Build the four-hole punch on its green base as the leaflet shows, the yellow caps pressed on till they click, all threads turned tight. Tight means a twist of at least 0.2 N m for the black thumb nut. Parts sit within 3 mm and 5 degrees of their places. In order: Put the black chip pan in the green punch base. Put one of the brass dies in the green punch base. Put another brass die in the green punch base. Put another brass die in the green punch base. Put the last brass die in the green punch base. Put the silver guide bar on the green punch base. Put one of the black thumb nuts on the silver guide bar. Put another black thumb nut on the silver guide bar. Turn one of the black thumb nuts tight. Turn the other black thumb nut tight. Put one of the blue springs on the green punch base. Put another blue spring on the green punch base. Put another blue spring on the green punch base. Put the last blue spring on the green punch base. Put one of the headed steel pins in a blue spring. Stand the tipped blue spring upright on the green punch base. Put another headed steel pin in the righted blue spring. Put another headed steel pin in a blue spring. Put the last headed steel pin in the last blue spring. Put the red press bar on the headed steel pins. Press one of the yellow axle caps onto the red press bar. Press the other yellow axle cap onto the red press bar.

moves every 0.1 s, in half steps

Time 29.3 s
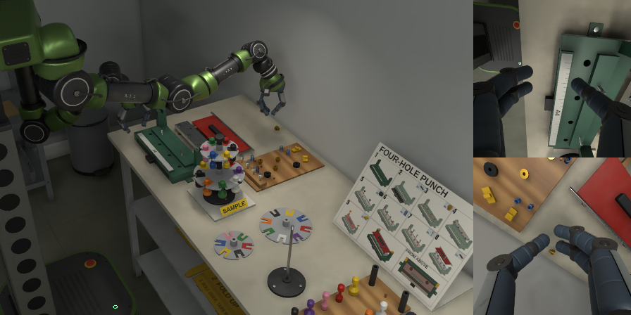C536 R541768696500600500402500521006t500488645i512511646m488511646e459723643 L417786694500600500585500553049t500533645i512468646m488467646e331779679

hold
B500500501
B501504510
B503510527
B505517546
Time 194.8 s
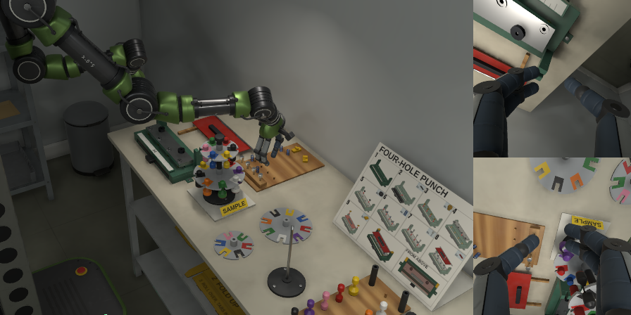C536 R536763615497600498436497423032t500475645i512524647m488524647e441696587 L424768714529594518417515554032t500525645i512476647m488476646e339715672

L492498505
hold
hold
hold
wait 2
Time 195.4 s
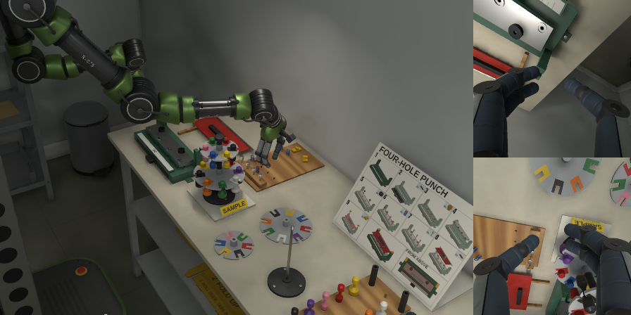C536 R537764615498600499436498423032t500475645i512524647m488524647e442696586 L424768715529594518417515554032t500525645i512476647m488476646e338715672

R496498502
hold
L498500500
R496496502
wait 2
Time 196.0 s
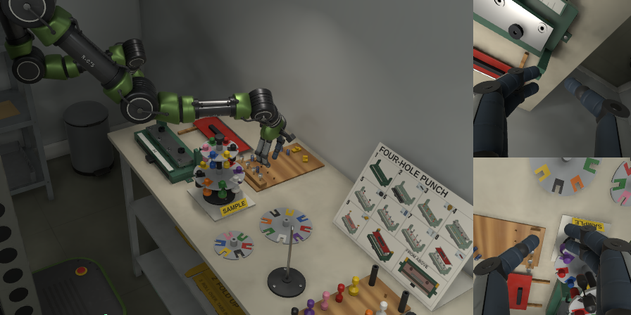C536 R537763615498600499436498423032t500475645i512524647m488524647e442696586 L424768715529594518417515554032t500525645i512476647m488476646e338715672

hold
B500500501
B502500508
B506499523
B511498540
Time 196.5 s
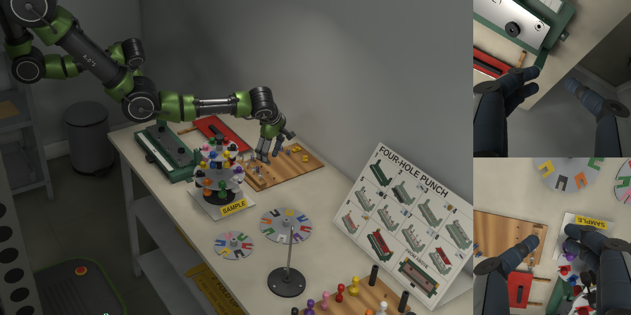C536 R537763620498600499438498421032t500475645i512524647m488524647e443696589 L422768717529594519416515552032t500525645i512476647m488476646e338715673

B514498555
B517498565
B519498571
B520497573
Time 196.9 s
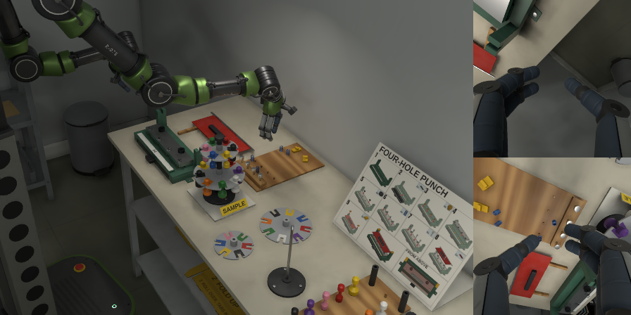C536 R539763658498600498453498412032t500475645i512524647m488524647e452696611 L409768733525594524408515537032t500525645i512476647m488476646e333715675

B518498571
B516498564
B513499553
R496496496 B510499539
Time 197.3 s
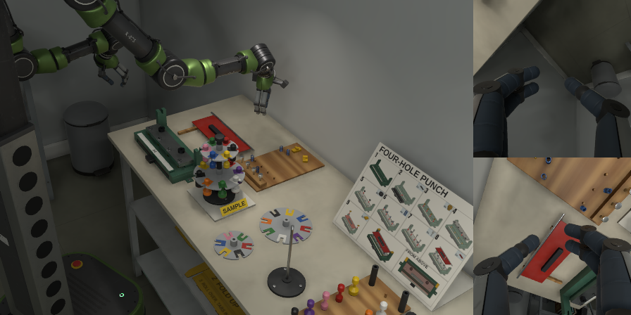C536 R533763697498600498470497405032t500475645i512524647m488524647e456696634 L391768747520594528403515519032t500525645i512476647m488476646e328715675

B505499522
hold
hold
hold
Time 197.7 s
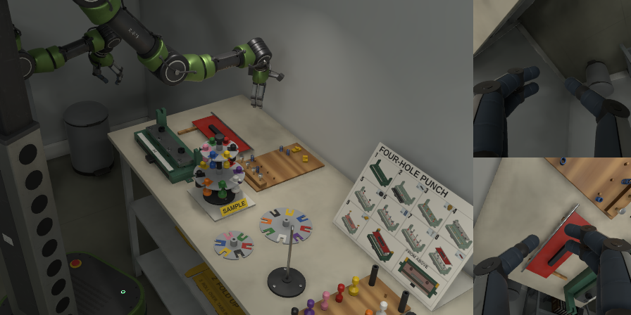C536 R531763705498600498473497404032t500475645i512524647m488524647e456696639 L387768749519594528402515515032t500525645i512476647m488476646e326715675

hold
hold
hold
hold
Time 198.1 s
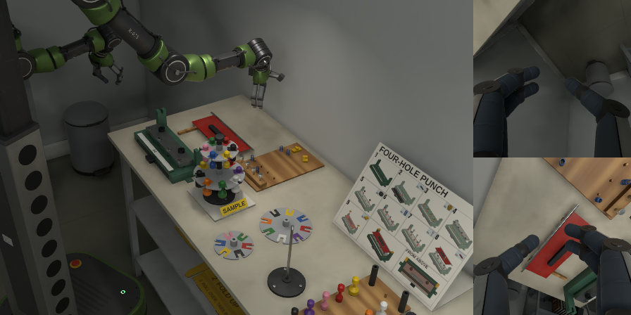C536 R531763704498600498473498404032t500475645i512524647m488524647e456696639 L387768749519594529402515516032t500525645i512476647m488476646e327715675

L498498498
hold
hold
hold
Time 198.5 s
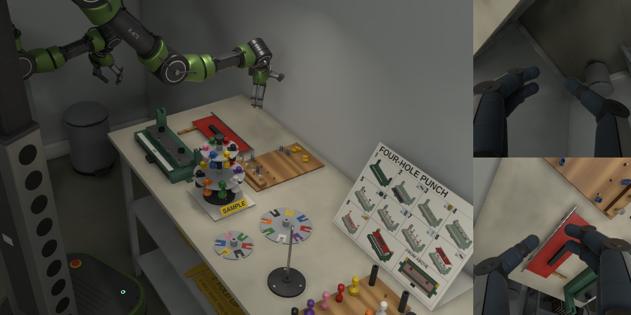C536 R531763704498600498473498404032t500475645i512524647m488524647e456696639 L387768749519594529402515516032t500525645i512476647m488476646e327715675

hold
L498500500
R498506500e502504502 L498506500e502506502
R496518498e502518502 L498518498e502520502
R496534498e502534502 L498536498e502536502
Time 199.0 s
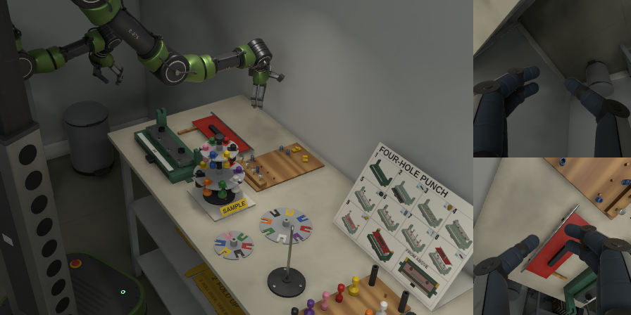C536 R531764705499600498473498404032t500475645i512524647m488524647e456697639 L387769749519594529402515516032t500525645i512476647m488476646e327716675

R496550498e502546502 L498552498e502548502
R498566498e504550504 L498568500e502554502
R498566500e504552504 L498566500e502556502
R498562500e504554504 L498562500e502556502
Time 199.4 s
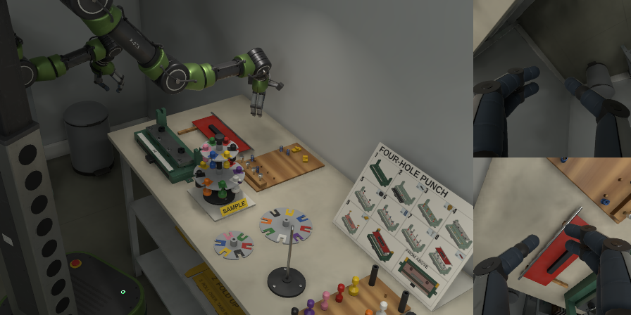C536 R531774704498600498473497404032t500475645i512524647m488524647e457704640 L387778749519594528402515516032t500525645i512476647m488476646e327723675

R498554500e502554502 L496556498e502558502
R498554498e502556502 L496556498e502558502
R498554498e502556502 L496556498e502558502
R498556498e502556502 L498558498e502558502
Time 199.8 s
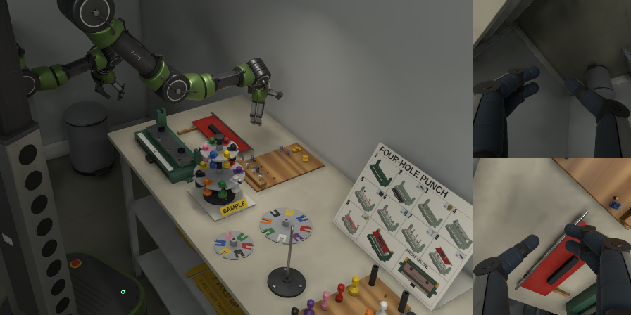C536 R531783704498600498473498404032t500475645i512524647m488524647e457713640 L387787749519594529402515516032t500525645i512476647m488476646e327732675

R498554498e502556502 L498554500e502558502
R498554498e502556502 L498556500e502558502
R498554498e502556502 L498556500e502558502
R498552498e502556502 L498554498e502558502
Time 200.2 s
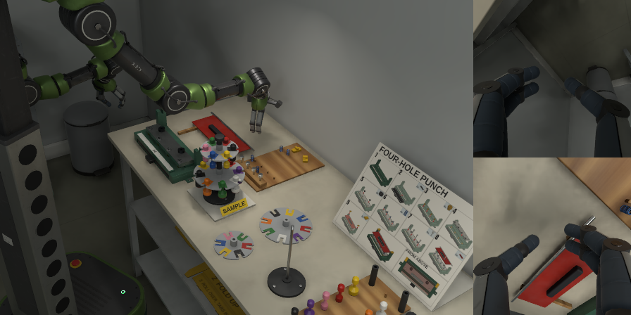C536 R531792704498600498473497404032t500475645i512524647m488524647e457722639 L387796749519594529402515516032t500525645i512476647m488476646e327741675

R498542500e500556502 L498544498e502558502
R498528500e500542502 L498528498e502542502
hold
hold
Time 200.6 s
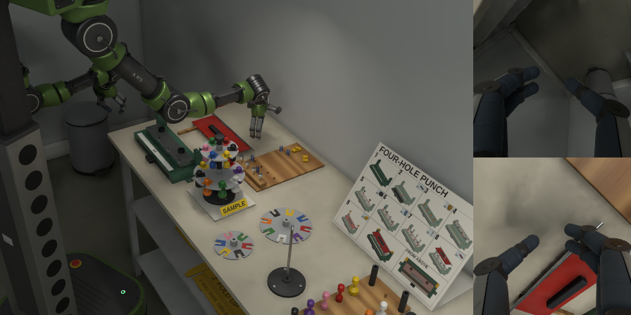C536 R531797704499600498473498404032t500475645i512524647m488524647e456730639 L387802749519594529402515515032t500525645i512476647m488476646e327749675

hold
hold
R524480480500508500500t500495500i500505500m500505500
R551462462502514498500
R575448443502522498500
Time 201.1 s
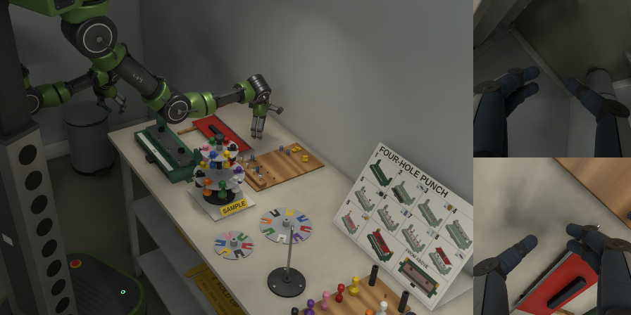C536 R534796703499600498471498404038t500471645i512527647m488527647e458730639 L387802749519594528402515516032t500525645i512476647m488476646e327749675

R583448435502526498500
R583468435502526498500i500501500
R579492437502524498500
R556506453502516498500 L498500500
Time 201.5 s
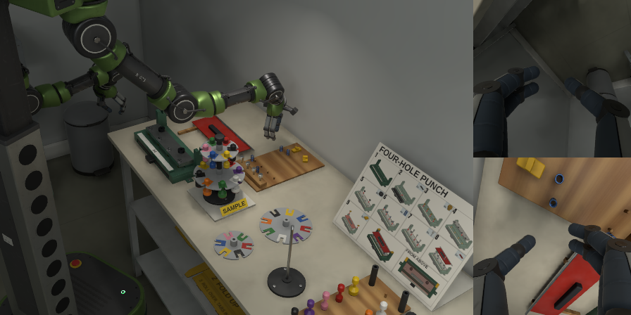C536 R545790694499600499459499409042t500470645i512529647m488529647e464726636 L387802749519594529402515516032t500525645i512476647m488476646e327749675

hold
R509502489
hold
hold
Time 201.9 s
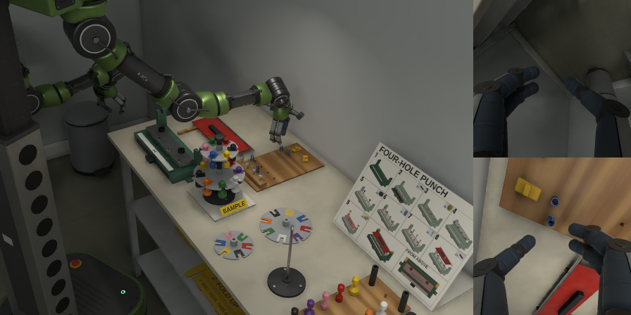C536 R551791690500600500455500411042t500470645i512529647m488529647e466725635 L387802749519594529402515516032t500525645i512476647m488476646e327749675

R498514500500502500500t500504500i500496500m500496500
R500532500t500505500i500495500m500495500
R500546502t500505500i500495500m500495500
R500550502t500505500i500495500m500495500
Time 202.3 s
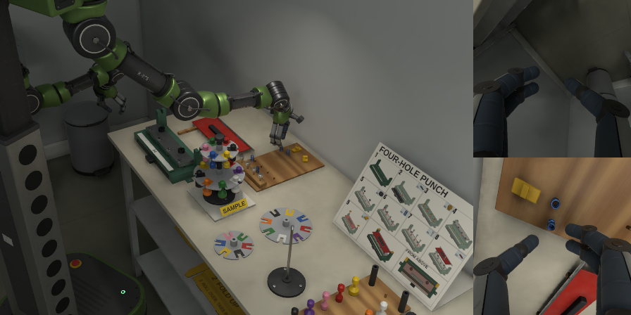C536 R551796690500600500454500411032t500475645i512524647m488524647e467724636 L387802749519594529402515516032t500525645i512476647m488476646e327749675

R498546500t500505500i500495500m500495500
R498536500t500505500i500495500m500495500
R498522500t500505500i500495500m500495500
Rt500505500i500495500m500495500
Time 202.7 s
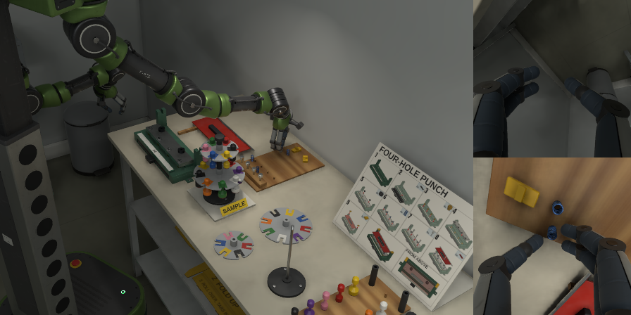C536 R552802690500600500454500411021t500481645i512519647m488519647e469722637 L387802749519594529402515516032t500525645i512476647m488476646e327749675

R496504498t500505500i500495500m500495500
R496500498t500505500i500495500m500495500
Rt500505500i500495500m500495500
Rt500505500i500495500m500495500
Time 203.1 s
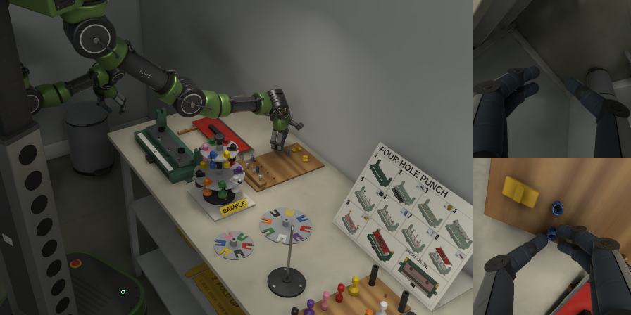C536 R551802690500600500454500411009t500487645i512513647m488513647e469721637 L387802749519594529402515516032t500525645i512476647m488476646e327749675

Rt500505500i500495500m500495500
Rt500502500i500497500m500495500
R498492498t500499500i500500499m500495500
R496484498m500495500
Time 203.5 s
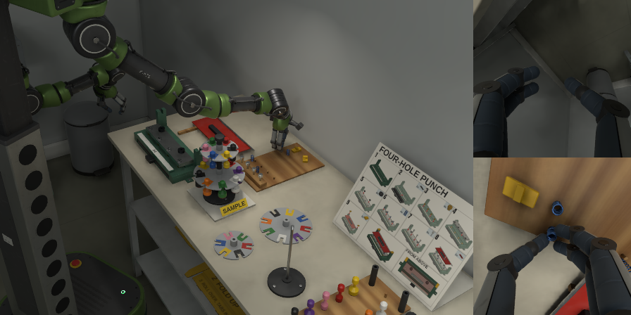C536 R552802690500600500454500411005t500487646i512512647m488507647e469722637 L387802749519594529402515516032t500525645i512476647m488476646e327749675

R496470498t500505498i500495498m500498499
R490456499t500507498
R456452498499504508500
R411454496500504518500i500494498m500500499
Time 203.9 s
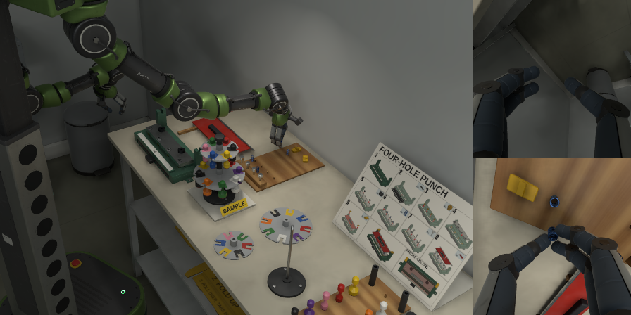C536 R549796690498600500453499412001t500490645i512512647m488506646e467724636 L387802749519594529402515516032t500525645i512476647m488476646e327749675

R369462491498502524500t500503499
R343464489496496522500
R330466488493486517500
R322468489495478510500
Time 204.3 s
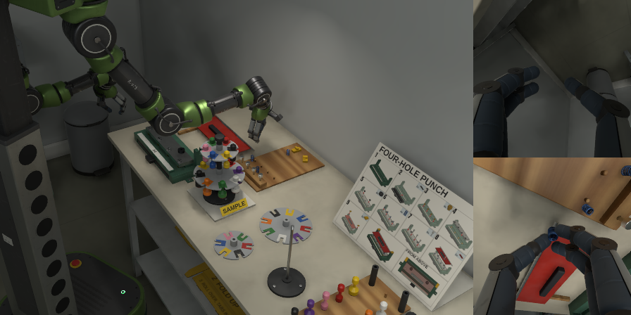C536 R526791688488599498456493410001t500490645i512512647m488505645e452736631 L387802749519594529402515516032t500525645i512476647m488476646e327749675

R320472489494468503500
R320474489498462496500
R319476491499454492500
R319478493501450490500
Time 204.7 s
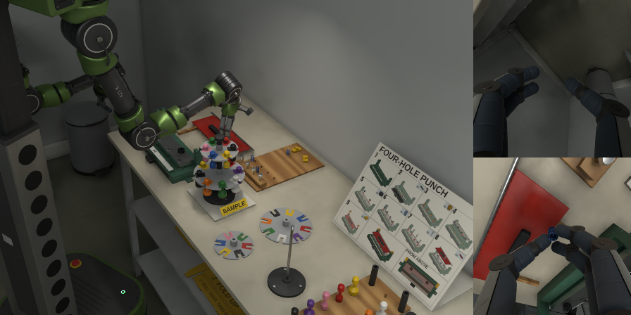C536 R498787687491599494475492404001t500490645i512512647m488505645e433745624 L387802749519594529402515516032t500525645i512476647m488476646e327749675

R319480497501446488500
R319482499503446486500
R319486501505446488500
R317490502507448487500
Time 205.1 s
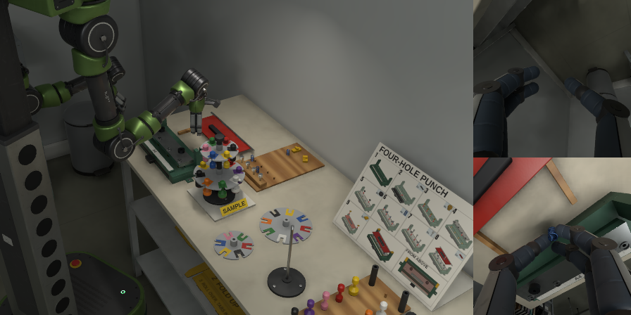C536 R471785687500600494502494400001t500490645i512512647m488505645e416749613 L387802749519594529402515516032t500525645i512476647m488476646e327749675

R319498501505450492500
R324508503504456496500
R348516503502464500500
R376520503500474502500
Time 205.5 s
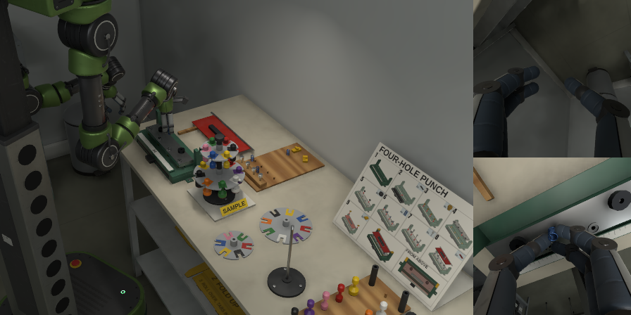C536 R448785687505600496523495403001t500490645i512512647m488505645e406749601 L387802749519594529402515516032t500525645i512476647m488476646e327749675

R420516501
R456510500
hold
hold
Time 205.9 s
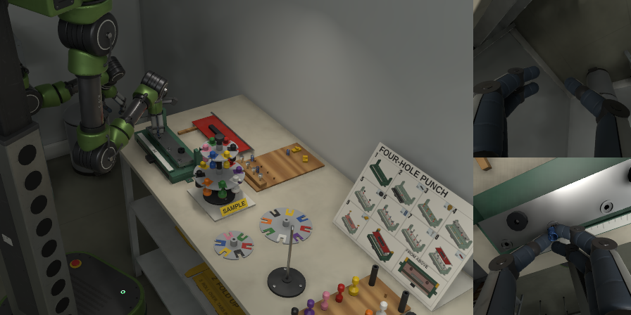C536 R438787688504600497529495404001t500490645i512512647m488505645e404749596 L387802749519594528402515516032t500525645i512476647m488476646e327749675

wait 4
R500500500
R502500500
hold
R500500498
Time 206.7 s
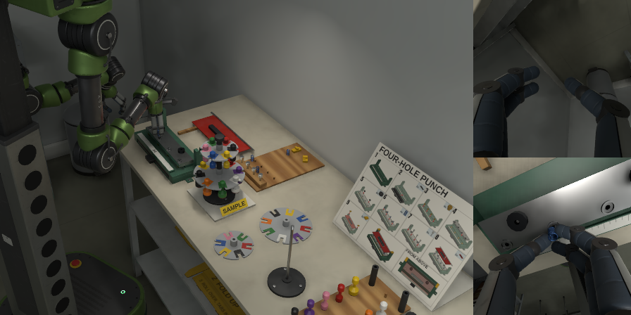C536 R438787688504600497529496404001t500490645i512512647m488505645e404749597 L387802749519594528402515516032t500525645i512476647m488476646e327749675

hold
hold
R498500496498500498500
R499502494496500494500
R499504494
